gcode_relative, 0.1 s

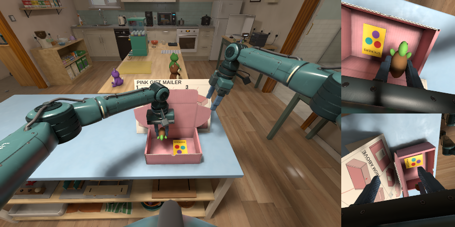R 617 -179 246, -1 24 -97, -100 2 1, 83. L 542 39 124, -2 -2 -100, -3 100 -2, 31. Base. Head 0 39. Camera 115 0 583, 78 0 -63, 0 -100 0

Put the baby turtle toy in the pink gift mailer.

T1 G91 G1 X0.8 Y0.0 Z0.2 A-0.1 B-0.1 C0.2 S82.6
T2 G91 G1 X0.0 Y0.0 Z0.0 A0.0 B0.0 C0.0 S27.1
